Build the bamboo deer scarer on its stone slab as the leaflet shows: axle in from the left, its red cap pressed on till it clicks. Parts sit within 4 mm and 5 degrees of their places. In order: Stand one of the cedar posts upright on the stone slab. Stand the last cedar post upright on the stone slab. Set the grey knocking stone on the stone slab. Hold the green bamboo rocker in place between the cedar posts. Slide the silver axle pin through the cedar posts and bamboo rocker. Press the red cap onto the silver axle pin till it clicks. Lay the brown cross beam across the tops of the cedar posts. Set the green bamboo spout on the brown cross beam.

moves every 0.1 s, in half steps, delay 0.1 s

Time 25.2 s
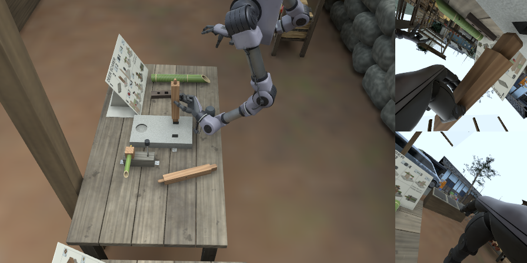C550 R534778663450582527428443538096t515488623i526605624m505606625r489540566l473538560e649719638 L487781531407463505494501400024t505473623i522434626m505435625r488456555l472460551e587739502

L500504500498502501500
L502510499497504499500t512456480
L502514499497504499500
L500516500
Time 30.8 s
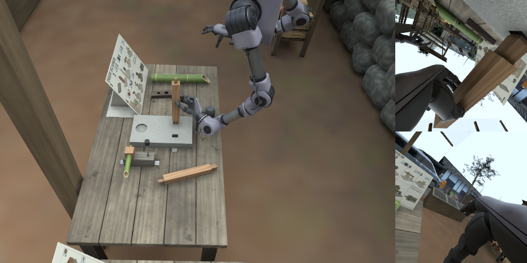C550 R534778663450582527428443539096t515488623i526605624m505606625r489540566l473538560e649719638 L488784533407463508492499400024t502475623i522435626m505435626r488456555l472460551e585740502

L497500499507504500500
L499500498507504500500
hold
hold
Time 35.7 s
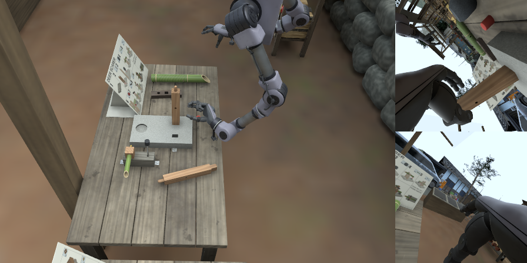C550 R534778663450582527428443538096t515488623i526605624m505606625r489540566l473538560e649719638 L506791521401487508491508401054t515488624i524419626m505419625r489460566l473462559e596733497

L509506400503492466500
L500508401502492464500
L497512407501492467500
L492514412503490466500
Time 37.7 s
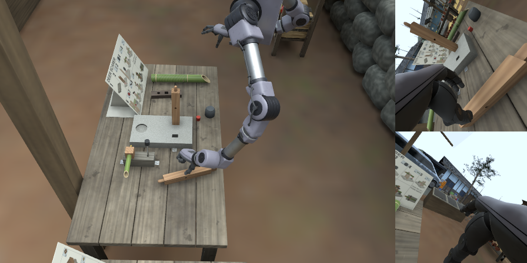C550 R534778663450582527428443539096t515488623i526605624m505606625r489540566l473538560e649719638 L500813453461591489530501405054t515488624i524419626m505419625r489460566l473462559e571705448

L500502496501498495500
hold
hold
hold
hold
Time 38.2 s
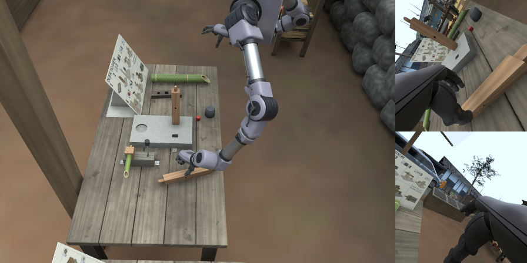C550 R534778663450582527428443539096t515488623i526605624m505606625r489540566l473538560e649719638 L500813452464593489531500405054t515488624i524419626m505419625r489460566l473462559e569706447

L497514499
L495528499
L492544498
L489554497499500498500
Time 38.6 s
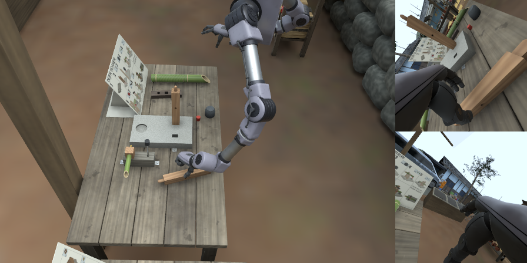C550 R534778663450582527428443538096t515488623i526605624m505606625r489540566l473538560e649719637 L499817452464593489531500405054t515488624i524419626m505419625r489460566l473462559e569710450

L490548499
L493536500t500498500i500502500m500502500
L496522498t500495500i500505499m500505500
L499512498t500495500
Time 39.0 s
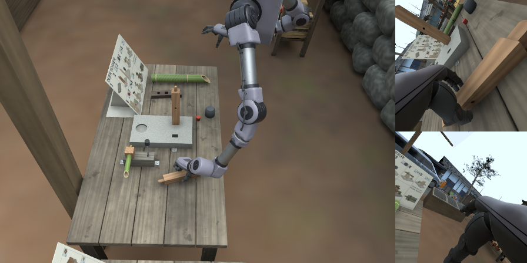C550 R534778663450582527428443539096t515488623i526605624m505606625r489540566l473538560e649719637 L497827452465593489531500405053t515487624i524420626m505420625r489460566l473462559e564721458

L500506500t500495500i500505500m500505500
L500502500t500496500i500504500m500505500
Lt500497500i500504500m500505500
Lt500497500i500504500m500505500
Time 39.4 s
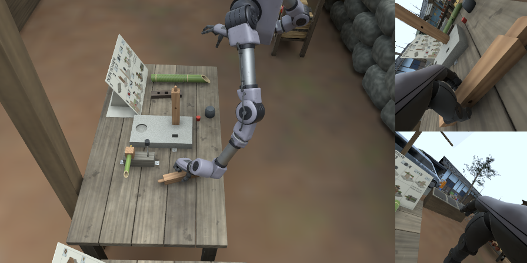C550 R534778663450582527428443539096t515488623i526605624m505606625r489540566l473538560e649719638 L497828452465593488531500405040t515481624i523426625m505426625r489460566l473462559e563723459

Lt500497500i500504500m500505500
Lt500496500i500504500m500505500
Lt500496500i500504500m500505500
Lt500501500i500504500m500502500
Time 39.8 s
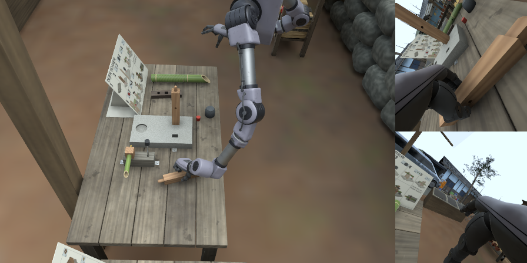C550 R534778663450582527428443539096t515488623i526605624m505606625r489540566l473538560e649719638 L497828452465593488531500405033t515479624i522431625m505432625r489460566l473462559e563723459

Li500504500m500499500
Lt500499500i500499500m500501500
Lt501480496i500506498m500509497r500500499l500500499
Lt503464488i499514495m500517493r500500497l500500497
R501500497 Lt505455480i498522492m500522489
R501506478499494498500 Lt505457481r500500497
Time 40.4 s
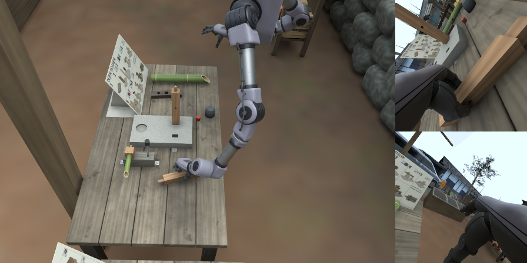C550 R534778663450582527428443539096t515488623i526605624m505606625r489540566l473538560e649719638 L497828451465593488531500405029t515477624i522433625m505433625r489460565l473462558e563723459

R502514455497486499500 L500496500i498523492m500523489r500500497l500500498
R506524431495480496500 L499482498t506458481l500500498
R513532419493476492500 L501466497r500500497l500500498
R521544413492474486500 L501454497499502505500r500499497l500500498
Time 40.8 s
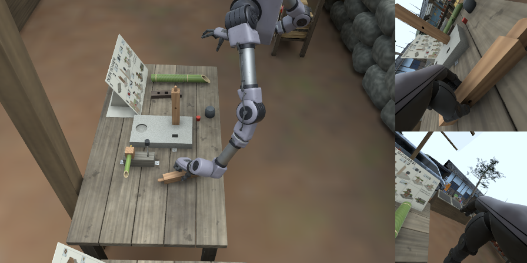C550 R534780656448583523425444534096t515488623i526605624m505606625r489540566l473538560e650719635 L497827452465593488531500405027t514476624i522433625m505433625r489460561l473462556e564722458

R533552418492476479500 L501448502498502513500
R543554431494480474500 L502452503498504520500r500499498l500499498
R546552441495482471500 L503458501497504527500
R542540450493482472500 L501460502495504531500r500499498l500499498
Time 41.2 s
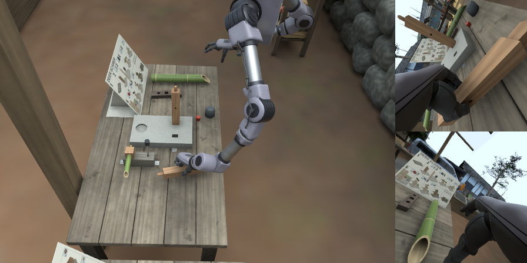C550 R541791636458590510412457521096t515488623i526605624m505606625r489540566l473538560e652717629 L497816452457589488529501404027t514476624i522433625m505433625r488459558l473462553e570711451

R537522460494482474500 L502460503495506531500
R524506477495486480500e508494490 L501466506496504528500
R510496485496490489500e502498476 L500474507497504523500t507457480r500499499l500499499
R504494486494490494500e499500454 L500476507498504520500
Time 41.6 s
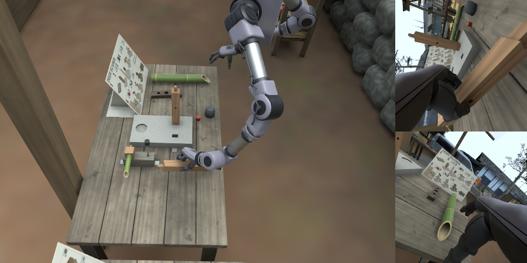C550 R550797627475597503404475511096t515488623i526605624m505606625r489540566l473538560e654715627 L497807452438577487525504403027t514476624i522433625m505433625r488458556l472461551e575704448

R502490487495488499500e498500453 L499470510495504524500
R503486489495486503500 L499460514495504531500
R500480496496486505500 L499456522494504534500
R495476499495486507500 L497452527493506536500
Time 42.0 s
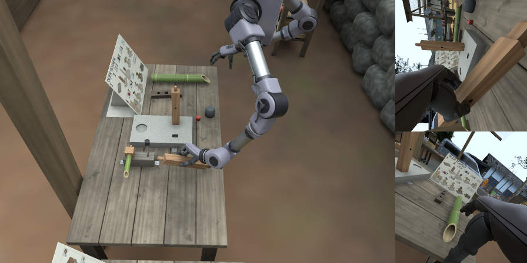C550 R551795624477597496403477504096t515488623i526605624m505606625r489540566l473538560e654715619 L496800455424564487521506402027t515476624i522433625m505433625r488457555l472460551e578701447

R492472502497488511500 L496452533493506536500
R493470504497490515500 L495452535494506538500
R493472508498490517500 L494452541494506538500
R492474514501492518500 L493452548494506538500
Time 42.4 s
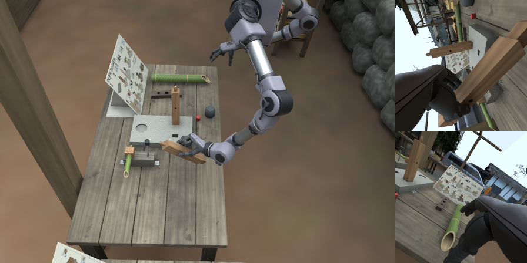C550 R549789624470595491405469495096t515488623i526605624m505606625r489540566l473538560e655713619 L495788462409540488516506401027t515476624i522433625m505433625r488457555l472460551e582699448

R492474518502496520500 L492454553495508535500
R494474522503498521500 L493458555495508535500
R494474525504500523500 L490462559493506536500
R493476527504502523500 L488464567494506538500
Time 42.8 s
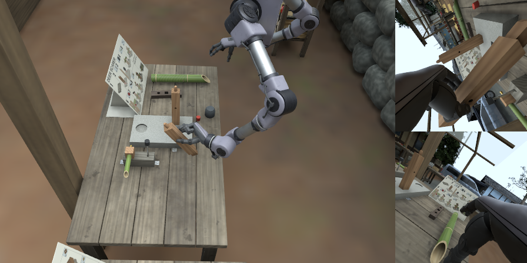C550 R547783628456589490411455491096t515488623i526605624m505606625r489540566l473538560e655712618 L493777473401513492509506401027t515476624i522433625m505433625r488457555l472460551e587702452

R495480524504502519500 L489468572496506537500
R496488514504502511500 L489474576495506535500
R498494508502502508500 L488488586495506535500
R498496504 L487508589494506534500
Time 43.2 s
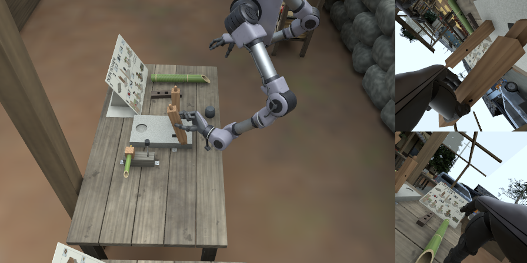C550 R546778632445583492417444490096t515488623i526605624m505606625r489540566l473538560e656712617 L491770486401488495505504400027t515476624i522433625m505433625r488457555l472460551e592714464

L488524583496506528500
L490534566497506518500
L495528540498504508500
L498514513
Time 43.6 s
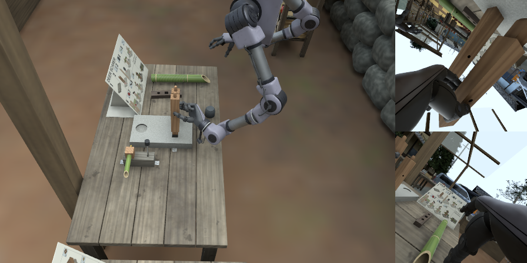C550 R545777633443582493419442491096t515488623i526605624m505606625r489540566l473538560e656712617 L489772507407464500500500400027t515476624i522433625m505433625r488457555l472460551e590730482

hold
hold
L500500500
hold
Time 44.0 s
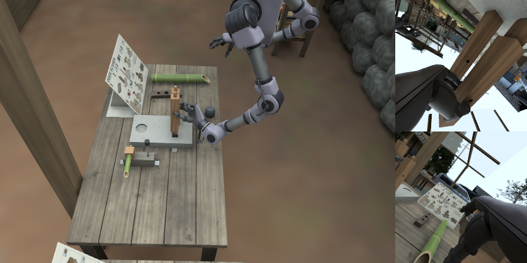C550 R545778633443582493419442491096t515488623i526605624m505606625r489540566l473538560e656712617 L488774509407463500499500400027t515476624i522433625m505433625r488457555l472460551e589732484

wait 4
L499498498
hold
L499500498
hold
hold
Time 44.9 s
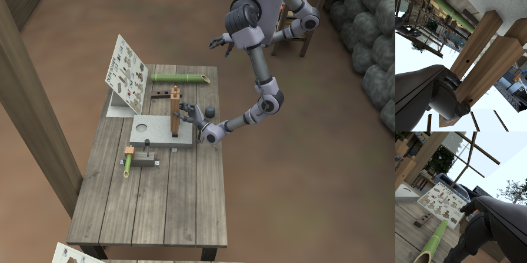C550 R545778633443582493419442491096t515488623i526605624m505606625r489540566l473538560e656712617 L488774508407463501499500400027t515476624i522433625m505433625r488457555l472460551e589731484

L499508498497500499500
L499516498496498498500t505458480i498523491
L499518498
L500520500
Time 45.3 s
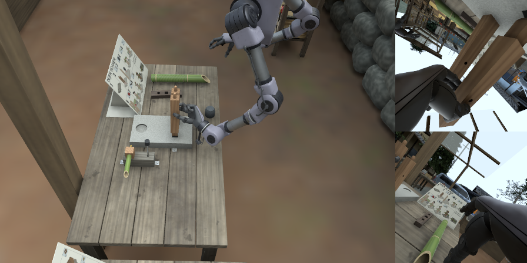C550 R545778633443582493419442491096t515488623i526605624m505606625r489540566l473538560e656712617 L488777508407464500500498400027t515475624i522433625m505433625r488457555l472460551e589732484

L500516500
L500512500
L500506500499500498500
hold
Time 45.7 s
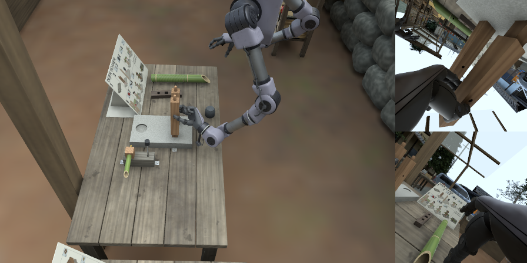C550 R545778633443582493419442491096t515488623i526605624m505606625r489540566l473538560e656712617 L488780508407464500500498400027t515475624i522433625m505433625r488457555l472460551e587734486

hold
hold
L497506499
L499514498
L500522500
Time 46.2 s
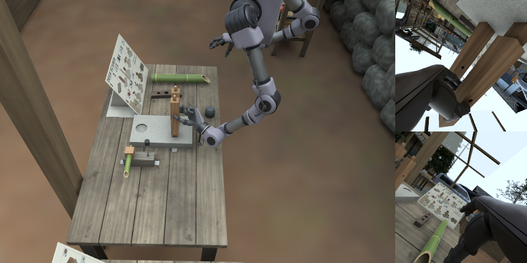C550 R545778633443582493419442491096t515488623i526605624m505606625r489540566l473538560e656712617 L488781508406465501500498400027t515475624i522433625m505433625r488457555l472460551e587734486

L500528500
L498524501
L498518501
hold
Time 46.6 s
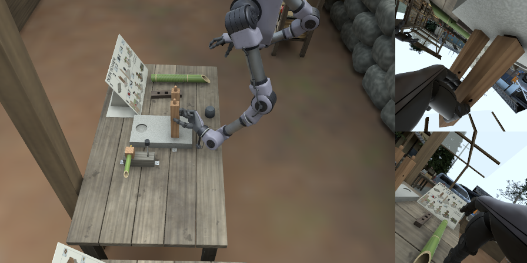C550 R545778633443582493419442491096t515488623i526605624m505606625r489540566l473538560e656712617 L488786508406465501500498400027t515475624i522433625m505433625r488457555l472460551e583737489

hold
L502502499
hold
Lt503467488i499518494m500518493
L502504499t501488497i500506498m500506498
Lt500501500i500499500m500499500
hold
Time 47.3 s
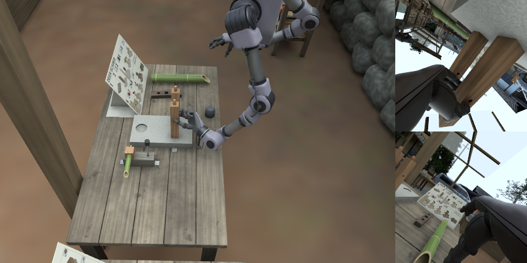C550 R545778633443582493419442491096t515488623i526605624m505606625r489540566l473538560e655712617 L488787508407465501500498400028t515476624i522433625m505433625r488457555l472460551e582737490

Li500499500
Lt501500500m500499500
L503500501t501502500i500497500m500497500
Lt501506500i501493500m500493500r500501503l500501502
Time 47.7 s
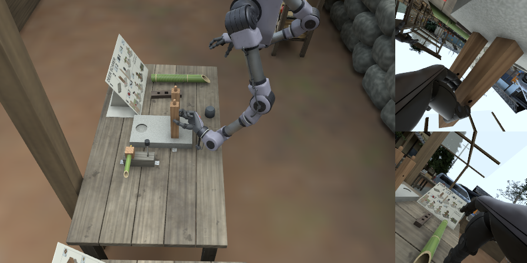C550 R545778633443582493419442491096t515488623i526605624m505606625r489540566l473538560e656712617 L488787508406465501500498400033t515478624i522431625m505431626r488457555l472460551e582738490

Lt500508500i501490500m500491500r500501505l500501504
Lt500508500i501489500m500490500r500501505l500501504
L504498500r500501505l500501505
L518496499i500497500r500501505l500501504
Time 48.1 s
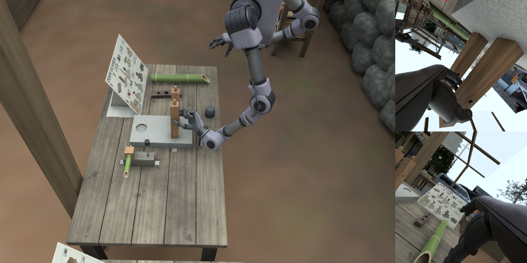C550 R545778633443582493419442491096t515488623i526605624m505606625r489540566l473538560e656712617 L489787508406465501500498400051t515486624i524420625m505420626r488458560l473461554e583737490

L534494499r500501505l500501504
L548490500i500501500
L556486500
L544488500
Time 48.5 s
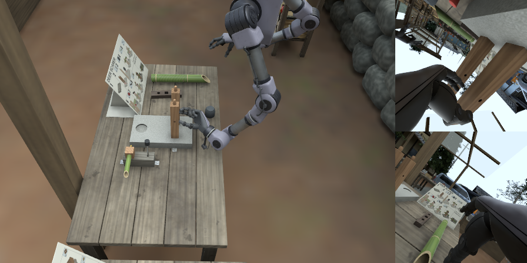C550 R545778633443582493419442491096t515488623i526605624m505606625r489540566l473538560e656712617 L497785508406465500500498400055t515488624i524418625m505418626r489459565l473462559e588735489

L525494499
L510498501
L503500501
hold
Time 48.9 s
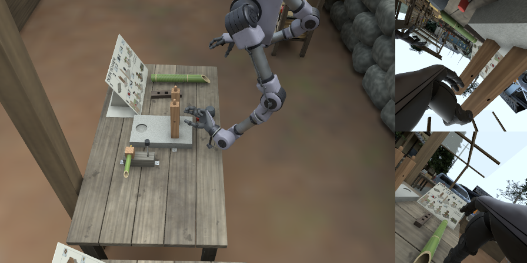C550 R545778633443582493419442491096t515488623i526605624m505606625r489540566l473538560e656712617 L502784508406465500500498400055t515488624i524419625m505418626r489459566l473462559e593732489

hold
B500501501
B500504509
B500508521
B499513534
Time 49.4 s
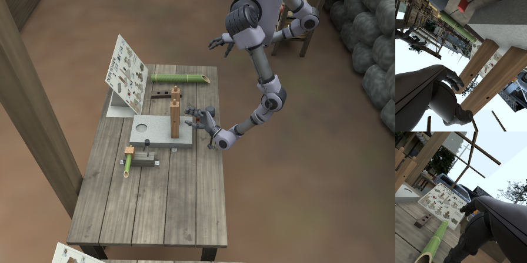C550 R544777631443582492419442489096t515488623i526605624m505606625r489540566l473538560e655712617 L503784506406465499502498400055t515488624i524419625m505418626r489459566l473462559e593732488

B499518546
B499522556
B498526564
B498528569
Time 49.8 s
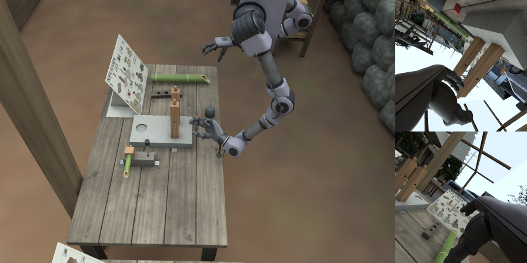C550 R533778617445582484422442477096t515488623i526605624m505606625r489540566l473538560e646712620 L511784487408465485517498401055t515488624i524419625m505418626r489459566l473462559e602732484

B498529573
B498529575
B497528572
B497527570
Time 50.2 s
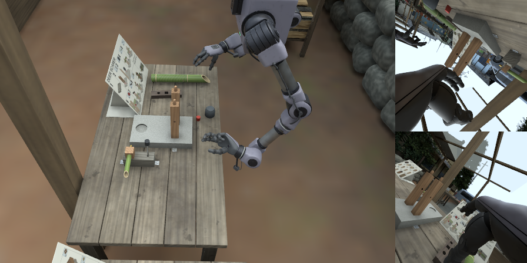C550 R522778597449582473427442462096t515488623i526605624m505606625r489540566l473538560e631712621 L526784465412465467536498407055t515488624i524419625m505418626r489459566l473462559e618732479

B498525564
B499521554
B499517544
B500512532
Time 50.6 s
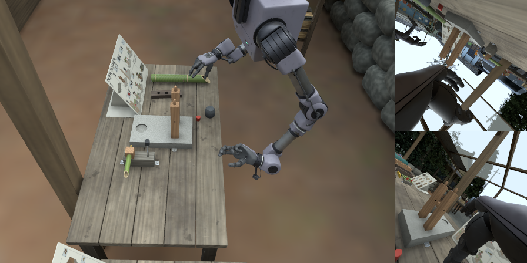C550 R516778573456582463437443448096t515488623i526605624m505606625r489540566l473538560e618712620 L548784444421465449555498416055t515488624i524419625m505418626r489459566l473462559e633732478

B500508519
B500503507
hold
hold
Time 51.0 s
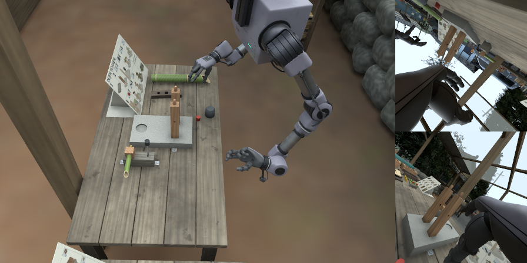C550 R515778567458582461440442445096t515488623i526605624m505606625r489540566l473538560e613712619 L553784440424465445559498419055t515488624i524419625m505418626r489459566l473462559e638732478

hold
hold
R508508498506492503500t500502501i500498501m500498500 L501510506505504488500
R516518495511486507500t500505501i499495501m500494500 L503518512509508476500
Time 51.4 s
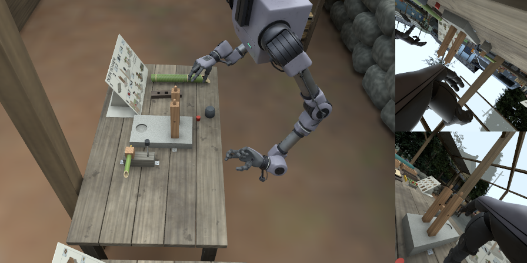C550 R515778567458582461440443444096t515488623i526605624m505606625r489540566l473538560e613712619 L553784441423466446559498419055t515488624i524419625m505418626r489459566l473462559e637732478

R524526493515480510500t500508501i499492501m500491500 L504518511511512471500
R529532490520476511500t500507501m500490500 L505514509511514468500
R531534489521474513500t500506500i500496500m500495500 L502510508511512468500
R533532490521472513500t500505500i500496500m500496500 L502508508513512467500
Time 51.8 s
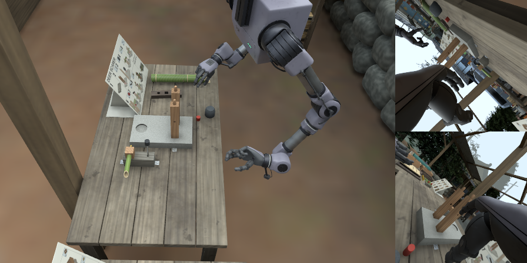C550 R520784566457583465455447428086t515496624i525597626m505596625r489540566l473538560e613713620 L553789443414489451550492414055t515488624i524419625m505418626r489459566l473462559e644727477

R534532491521472513500t500505501i500498500 L501508506513514467500
R534532491521474513500t500520501i499490501m500489500r500501498l500500498 L502506503513514467500
R533532490520474511500t500501500i500499500m500499500r500501500l500499500 L502506503511512468500
R535534489522472510500t500508500i500496500m500496500r500500499l500500499 L500506504513512467500
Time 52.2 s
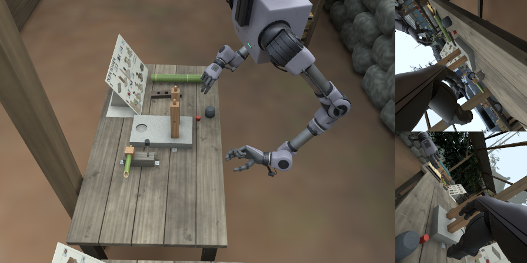C550 R528791564455584470476457413067t515508626i524591626m505590625r489540565l473538559e613713619 L553792445410515460539489409055t515488624i524419625m505418626r489459566l473462559e650720471

R532532491521472513500t500490499i500504499m500505500r500500501l500500501 L499504503513514467500
R532534491521474513500 L498504501513514467500
R529534490520474511500m500503500r500500501 L499504503511512468500
R525534492521472513500i500501500 L498504504511512468500
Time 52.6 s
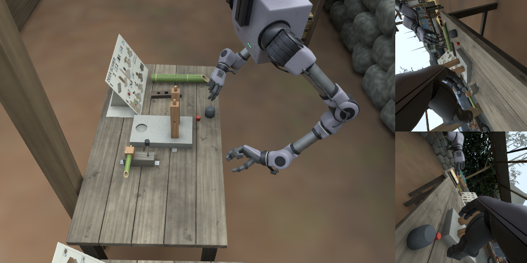C550 R535798562452584475499471404076t515502625i525593625m505593625r489540566l473537559e613714617 L553794446414541471528489404055t515488624i524419625m505418626r489459566l473462559e652714461

R518534492521474513500 L498504504514514469500
R516536491520474511500 L497504502514512469500
R514536492520474511500 L497504502511512468500
R509534495520474511500 L497504502511512468500
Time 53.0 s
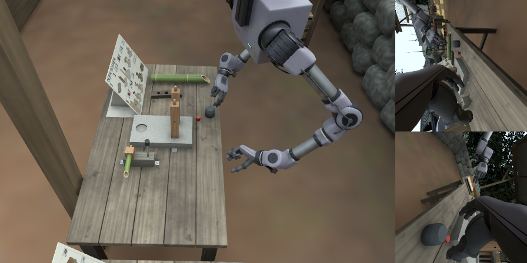C550 R539806560448583479521488403078t515500625i525593625m505593625r489540566l473537559e612716615 L553796447424563483517493402055t515488624i524419625m505418626r489459566l473462559e650711448

R504528495517480509500 L498504501514512469500
R502520496510486506500 L497504502513512471500
R502510499 L498504501510508478500
R501502502503498501500 L500504500505504485500
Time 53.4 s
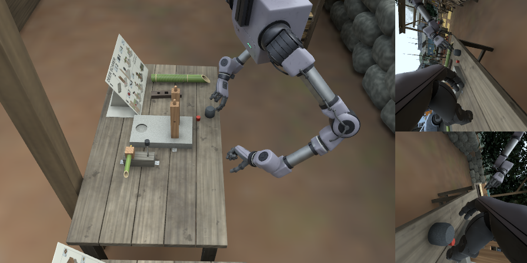C550 R540812559446582480534500406078t515500625i525593625m505593625r489540566l473537559e610719614 L553797448439579495507498400055t515488624i524419625m505418626r489459566l473462559e644710437

L500502500502502492500
hold
hold
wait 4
L499500503
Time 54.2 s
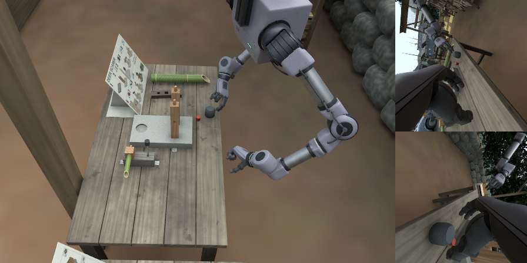C550 R540812559446582481534500406078t515500625i525593625m505593625r489540566l473537559e610719614 L553798448443582497505500400055t515488624i524419625m505418626r489459566l473462559e642711435

hold
hold
hold
R496512498
R491528496
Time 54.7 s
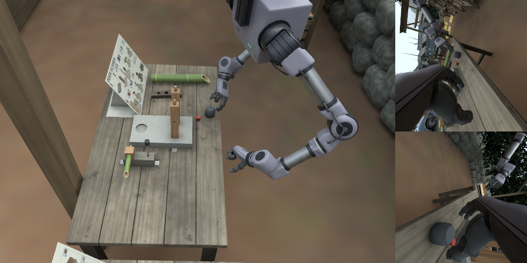C550 R540812559446582481534500406078t515500625i525593625m505593625r489540566l473537559e610719614 L553798448443582497505500400055t515488624i524419625m505418626r489459566l473462559e642711435

R485542495
R483552494
R485546495
R491536496t500501500i500499500m500498500
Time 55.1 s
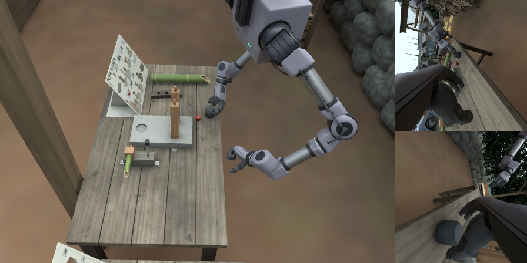C550 R537820558446582481534500406078t515500625i525593625m505593625r489540566l473537559e605725610 L553798449443582497506500400055t515488624i524419625m505418626r489459566l473462559e642711435

R495522499t500504500i500495500m500495500
R497512499500500500500
Rt500504500i500495500m500495500 L498500501
Rt500504500i500495500m500495500
